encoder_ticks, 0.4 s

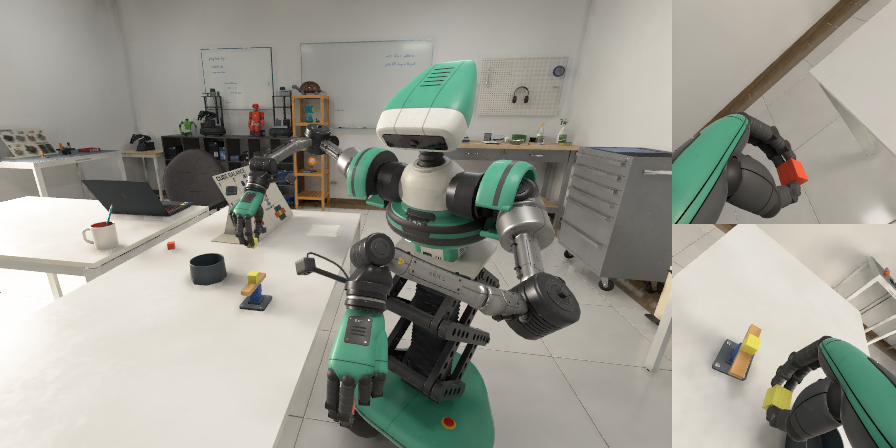R joints 42 113 -27 125 109 -42 -2, 468 -339 148, 0 -1 -100, 91 42 0, 20, tips 15 27 125, 24 61 126, 6 63 125, -10 43 56, -22 42 51. L joints 75 31 -45 90 25 -100 62, 664 204 97, 0 0 -100, -86 -50 1, 19, tips 14 -28 124, 24 -63 125, 7 -63 126, -10 -43 56, -22 -42 51. Torso joints 130. Base. Camera 943 454 497, -68 -66 -32, -70 72 0
2527,3339,1745,3472,3284,1572,2023,20,15,27,125,24,61,126,6,63,125,-10,43,56,-22,42,51,2896,2396,1534,3077,2333,915,2753,19,14,-28,124,24,-63,125,7,-63,126,-10,-43,56,-22,-42,51,130,0,0,2048

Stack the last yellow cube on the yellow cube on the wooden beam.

2532,3342,1738,3472,3288,1574,2018,5,16,38,122,23,53,123,5,61,125,-10,43,56,-21,42,51,2897,2395,1533,3079,2331,912,2754,5,16,-41,121,23,-58,124,6,-56,124,-11,-43,55,-22,-42,51,130,32,38,2082
